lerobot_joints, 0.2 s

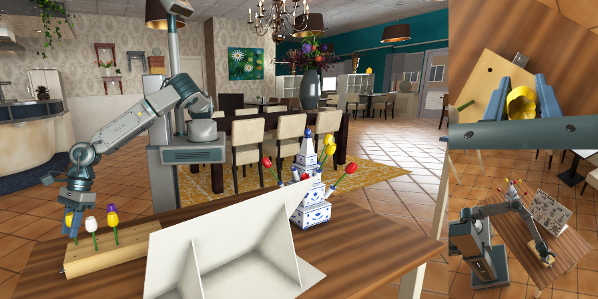R joints 88 74 -55 84 -92 -43 -54, -281 -580 102, -20 -32 -93, -87 50 1, 28. Torso joints 587. Base. Camera 184 -1215 487, -2 97 -24, 100 1 -4
{"j1.pos": 88.3, "j2.pos": 74.4, "j3.pos": -54.9, "j4.pos": 83.6, "j5.pos": -92.1, "j6.pos": -43.0, "j7.pos": -54.1, "grip.pos": 25, "t1.pos": 587.0, "forward.pos": 0.0, "left.pos": 0.0, "turn_left.pos": 0.0}

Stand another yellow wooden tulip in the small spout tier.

{"j1.pos": 88.0, "j2.pos": 74.0, "j3.pos": -55.4, "j4.pos": 83.7, "j5.pos": -92.7, "j6.pos": -43.4, "j7.pos": -53.6, "grip.pos": 18, "t1.pos": 587.0, "forward.pos": 0.0, "left.pos": 0.0, "turn_left.pos": 0.0}
